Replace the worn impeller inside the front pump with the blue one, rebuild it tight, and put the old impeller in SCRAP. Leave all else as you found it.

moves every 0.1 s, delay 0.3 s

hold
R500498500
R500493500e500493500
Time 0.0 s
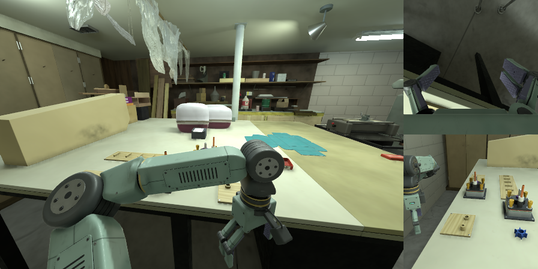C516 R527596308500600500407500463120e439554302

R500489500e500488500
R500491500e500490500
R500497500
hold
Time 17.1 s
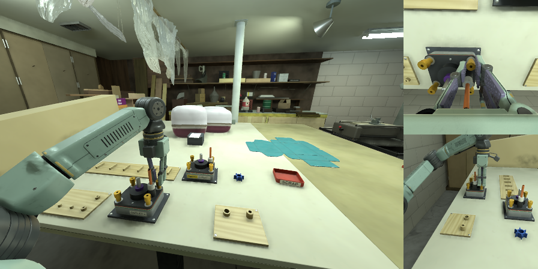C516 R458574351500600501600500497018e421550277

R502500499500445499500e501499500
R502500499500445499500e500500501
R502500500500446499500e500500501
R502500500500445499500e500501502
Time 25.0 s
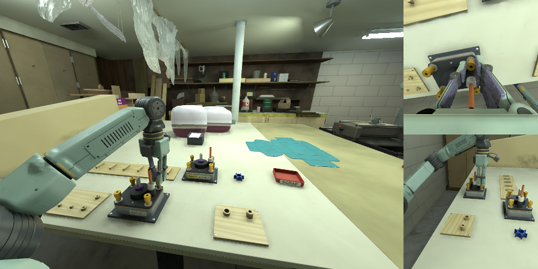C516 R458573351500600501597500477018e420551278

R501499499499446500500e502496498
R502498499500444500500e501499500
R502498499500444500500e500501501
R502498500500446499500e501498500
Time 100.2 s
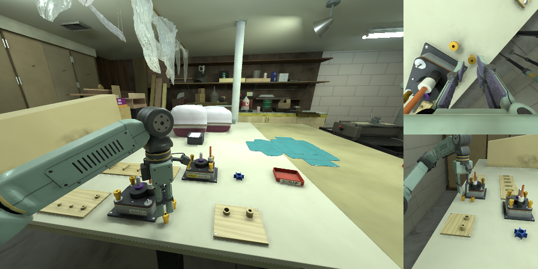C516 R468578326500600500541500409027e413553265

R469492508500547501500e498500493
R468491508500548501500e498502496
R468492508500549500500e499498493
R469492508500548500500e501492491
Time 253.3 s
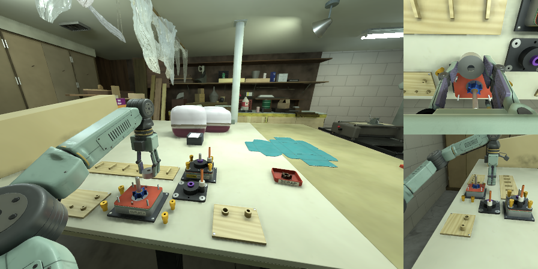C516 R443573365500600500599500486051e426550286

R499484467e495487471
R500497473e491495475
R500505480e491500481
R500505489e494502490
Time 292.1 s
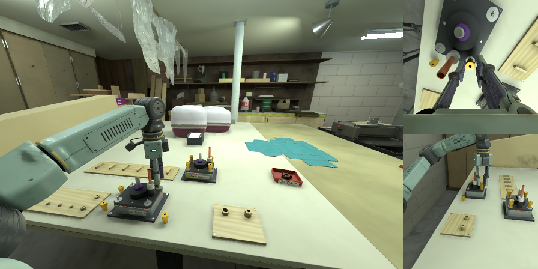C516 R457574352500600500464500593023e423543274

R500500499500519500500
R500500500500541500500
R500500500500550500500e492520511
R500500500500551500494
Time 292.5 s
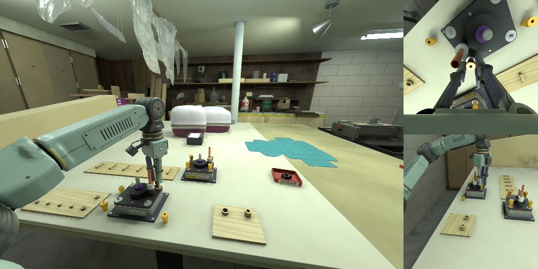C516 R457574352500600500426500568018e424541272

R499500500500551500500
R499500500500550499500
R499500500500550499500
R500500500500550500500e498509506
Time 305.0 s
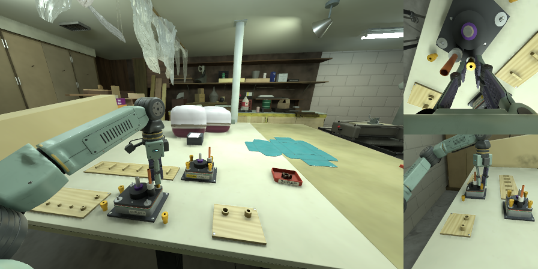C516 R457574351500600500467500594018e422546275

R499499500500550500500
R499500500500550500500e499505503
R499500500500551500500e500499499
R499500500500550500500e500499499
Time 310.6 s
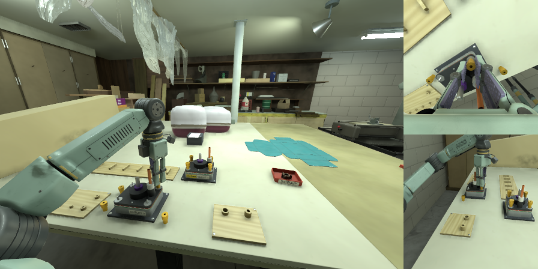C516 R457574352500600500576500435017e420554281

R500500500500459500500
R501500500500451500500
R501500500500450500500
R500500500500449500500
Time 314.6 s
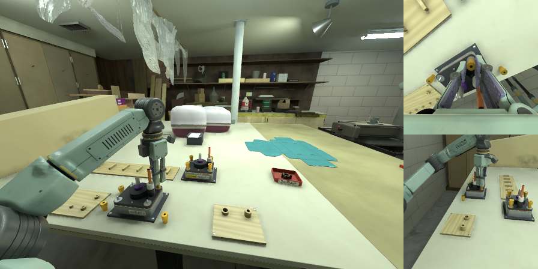C516 R457574352500600500576500435017e420555281

R501500500500459500500
R501500500500451500500
R500500500500450500500
R500500500500450500500
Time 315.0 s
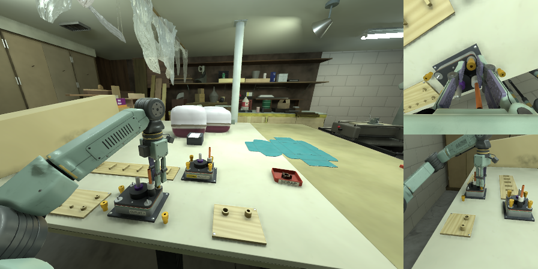C516 R457574352500600500586500448024e420553280

R500500500500450500500
R500500500500451500500e502494496
R500499500500449500500e500498498
R500500500500450500500e499501500
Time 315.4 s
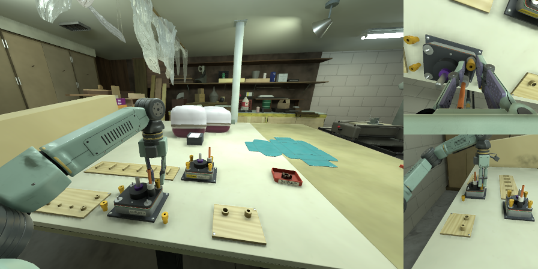C516 R457574352500600500598500522024e422546276

R500500500500449500500e499503501
R500500500500450500500e500501500
R500500500500450500500e500500499
R500500500500450500500e500499499
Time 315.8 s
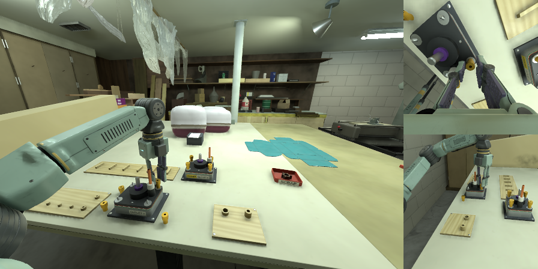C516 R457574352500600500555500583024e423544274

R500500500500451500500
R500500500500450500500e502495497
R500500500500453501490e501498499
R500500500500469500500
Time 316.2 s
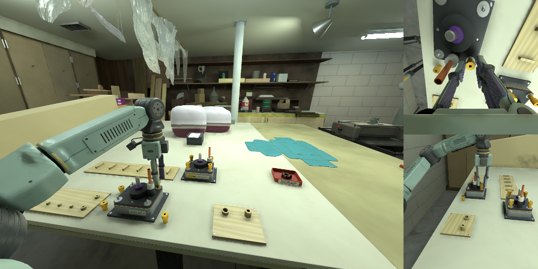C516 R457574352500600500483500598024e423544274

R500500499500488500500
hold
hold
R499499500500518500491
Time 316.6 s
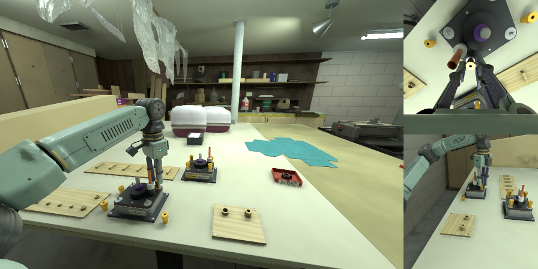C516 R457574352500600500427500569018e423542273

R499500499500536500500
R499500499500537500500
R499499500500533500500
R499499500500531500500
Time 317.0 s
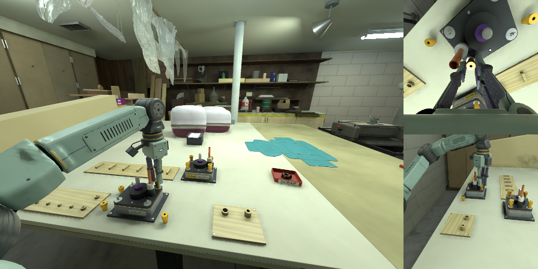C516 R457574352500600500433500574018e423543273

R499499500500531500500
R499499500500531500500e497512507
R498500500500531500500
R498500500500531500500
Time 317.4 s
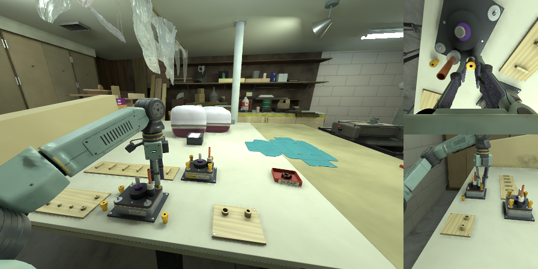C516 R457574352500600500479500598017e421547276

R498499500500530500500
R499499500500530500500
R499499500500530500500
R499500500500530500500e500502502
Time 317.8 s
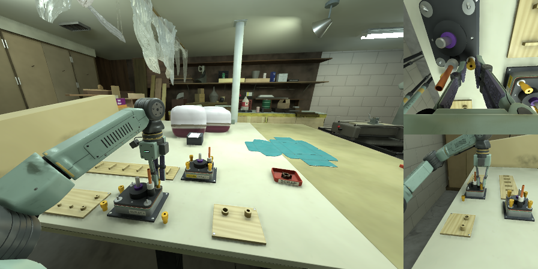C516 R457574351500600500525500597017e420552279

R499500500500530500500e500498499
R499500501500531500500e500498499
R499500501500531500500
R499500501500530500500e500500500
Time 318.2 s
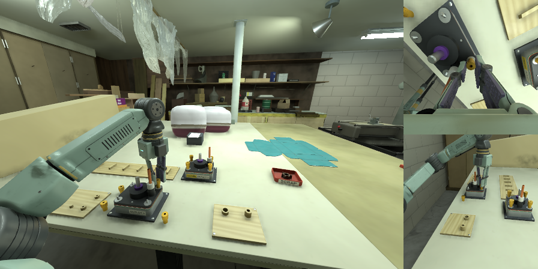C516 R457574351500600500565500576017e420554280

R499500501500531500500
R499500501500531500500e500499499
R499500501500531500500e501498498
R499500501501531500500e500499499
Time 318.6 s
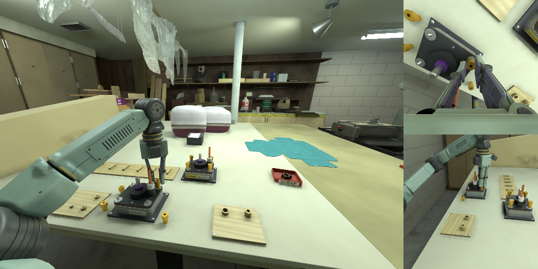C516 R457575351500600500592500538017e420555280

R499500501501531500500e500500500
R499500501500531500500e500499500
R499500501500529500505
R500500501500522500500e500500500
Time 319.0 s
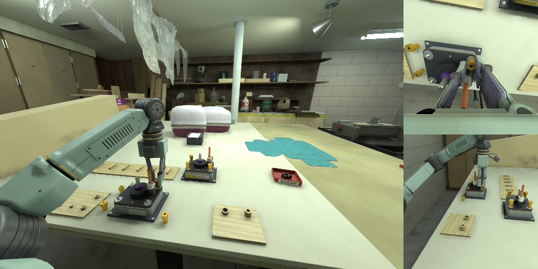C516 R457574352500600499600500493017e420554280

R500500500500515500500
R499500500501512500500
R499500500500510500500e500499499
R499500500500510500500
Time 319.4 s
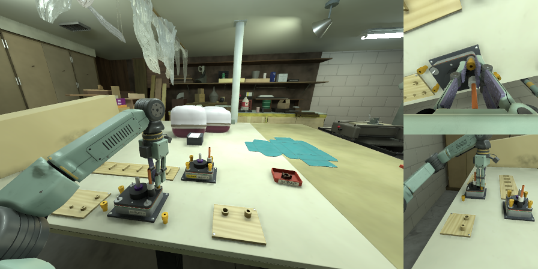C516 R457574352500600499589500454018e420555281

R499500500500510500500
R499500500500506500500
hold
hold
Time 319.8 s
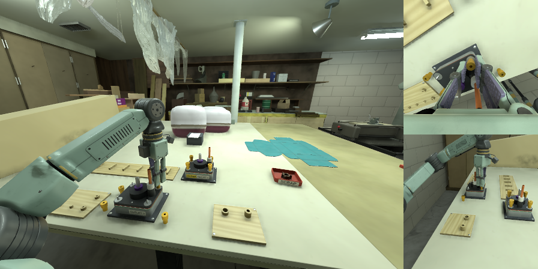C516 R457574352500600500580500440018e419555280

R499500500500499500510
R499500500500495500506
R500500500500477500500
R501499501500458500500
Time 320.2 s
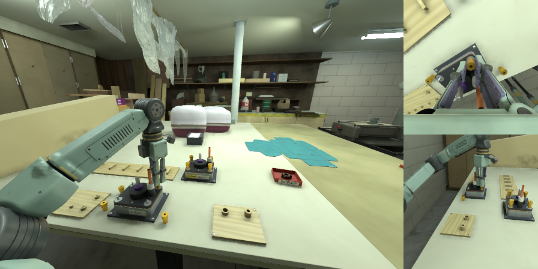C516 R457574352500600500577500436017e419555281

R501499500500450500500
R500500500500449500500
R500500500500450500500
R500500500500448500500
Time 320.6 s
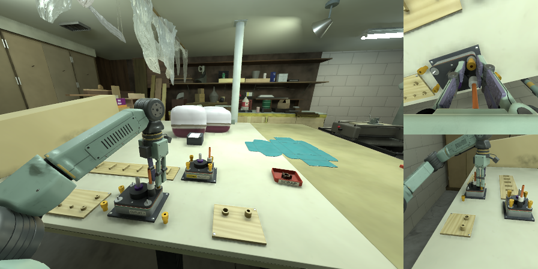C516 R457574352500600500594500465023e420552279

R500500500500450500500e503493496
R500500500500452500490e500500500
R500500500500468500500
R500500499500488500486
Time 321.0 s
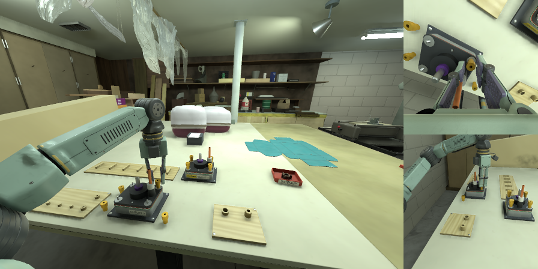C516 R457574352500600500591500541023e422544274

R500500499500510500500
R500500499500525500500
R500500499500531500500e495514508
R500500499500533500500
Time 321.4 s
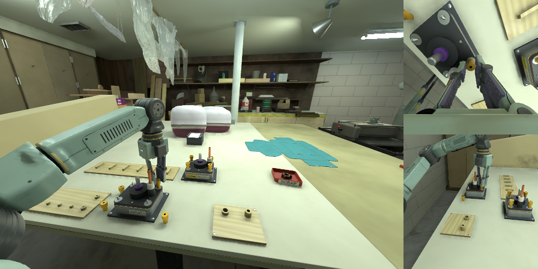C516 R457574352500600500562500578018e423544274

R500499499500533500500
R499499499500533500500
R499499499499534500500
R499499499499532500500
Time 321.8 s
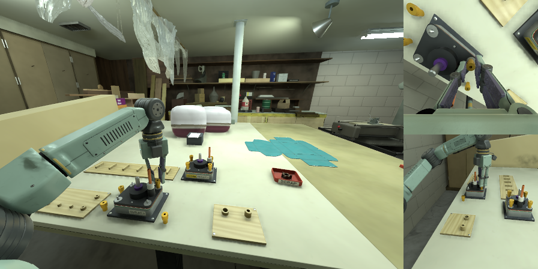C516 R457574352500600500588500547018e421548276

R499499499500520500500
R499499499500508500500
hold
hold
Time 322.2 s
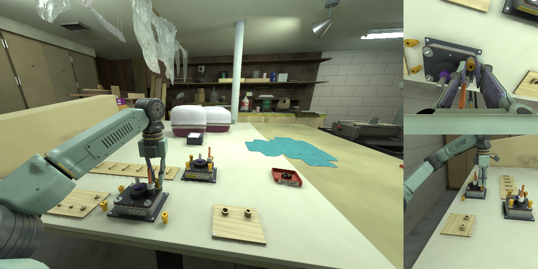C516 R457574352500600500600500502018e420552279

R499499499500502500510
R500499500500502500505
hold
R500500500
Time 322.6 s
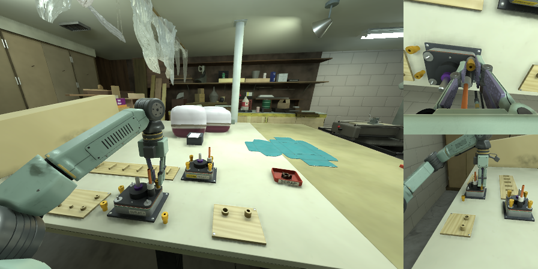C516 R457574352500600500600500497018e420553279

hold
hold
hold
hold
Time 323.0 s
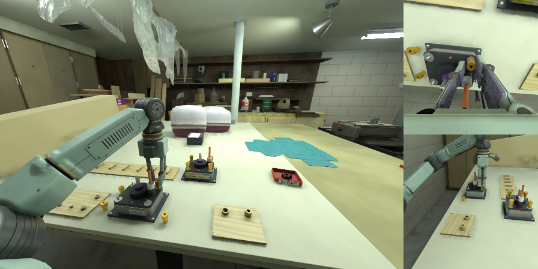C516 R457574352500600500600500495023e420553280

R500492500
R500483500
R498480501500498500500e509483498
R494482502500496500506e509481495
R484492504500491500500e504489495
R474503505500485500500
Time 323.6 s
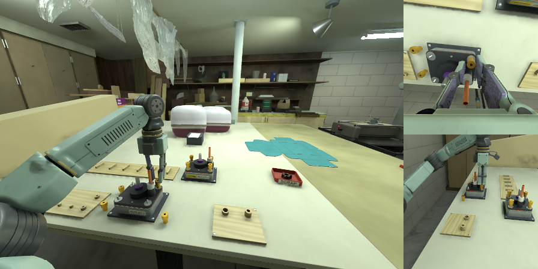C516 R457571352500600500600500495023e421551280

R468509500500477500500
R465512494500472501500
R462513489500470501500
R459514487500469500500
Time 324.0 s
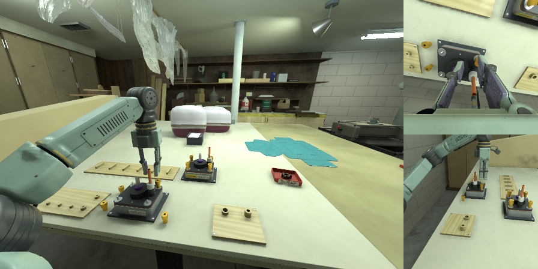C516 R450567353500600500600500509029e423546278

R461513487500467500500
R463512486500466500500
R467511483500471500500
R469511479500477501500
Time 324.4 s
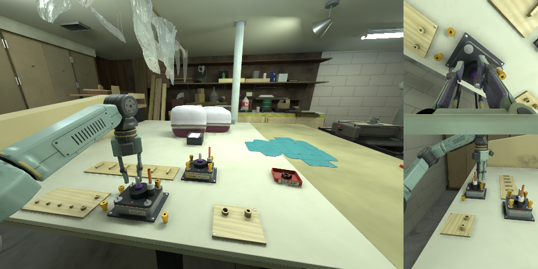C516 R434572350500600500586500551029e418547268

R478509481500484501500
R487505486500490500500
R494502492500495500500
hold
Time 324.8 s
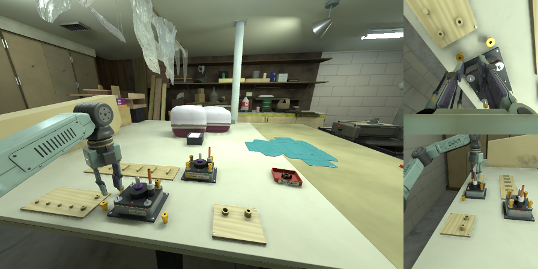C516 R418578342500600500555500583029e414548257

R500500500
hold
hold
hold
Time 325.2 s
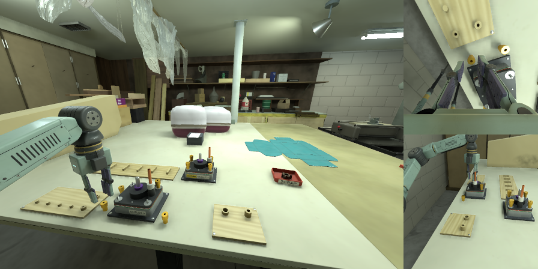C516 R415579338500600500546500589029e413548253

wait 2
R500505501
R499510501
R499513501
R500512500
R500510500
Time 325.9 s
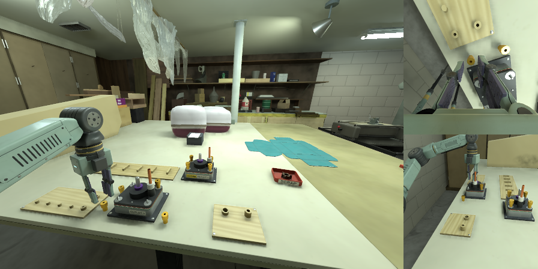C516 R415581338500600500547500588029e412548253

R500508500
R500505500
hold
hold
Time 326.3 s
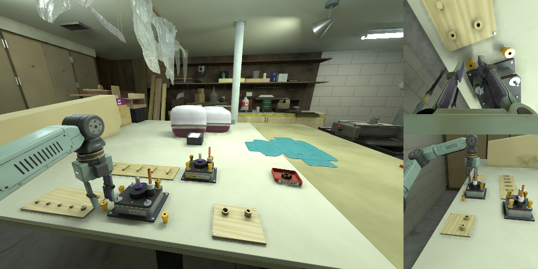C516 R414585338500600500547500588029e411551252

R500500500500500500485
hold
hold
hold
hold
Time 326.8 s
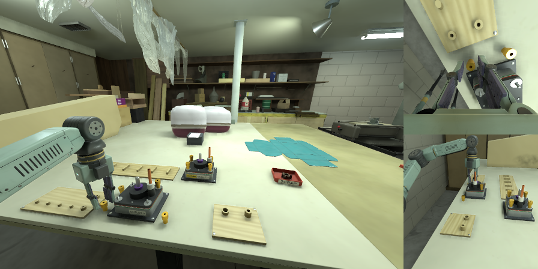C516 R414586338500600500547500588027e411551252

hold
R500500500500500500494
hold
hold
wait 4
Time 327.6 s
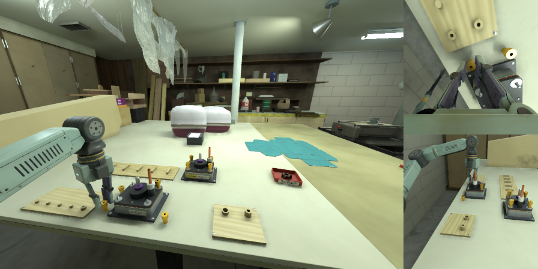C516 R414586338500600500547500588018e411551252

hold
R500490500
R500480500
R500472500
R500468500
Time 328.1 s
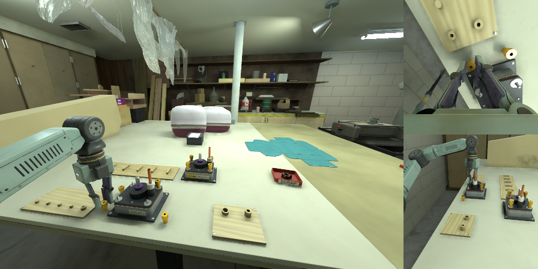C516 R414586338500600500547500588018e411551252

R503470500500497500500
R506476499500492500500
R507486499500483500500
R508493499500474500500e504494500
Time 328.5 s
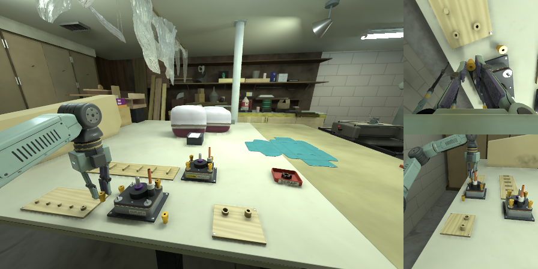C516 R414575338500600500547500588018e414546254

R511497499500465500500e500500501
R514499499500460500500e500500500
R516501498500456500500e500499500
R517501498500454499500e499501500
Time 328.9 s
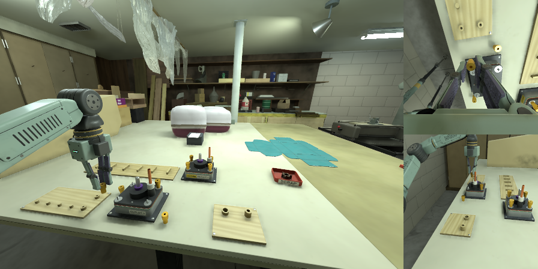C516 R417568338500600500524500597018e417542255

R515501498500456499500e499501500
R512500499500461500500e503495498
R508500499500472500500
R506502499500483499500
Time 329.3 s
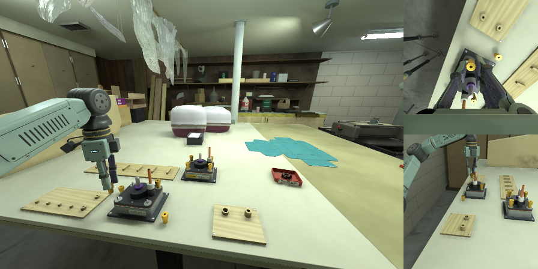C516 R424568337500600500460500591018e417542254

R504506499500492499500
R502507500
R501505500
hold
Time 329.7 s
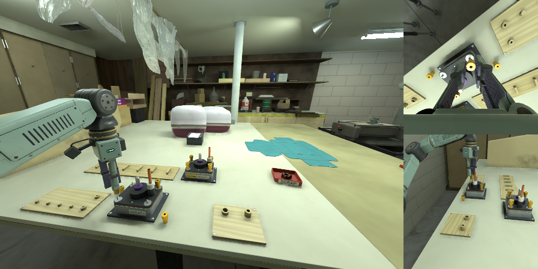C516 R428569337500600500424500565018e418540253

hold
hold
R500500500
R499502499
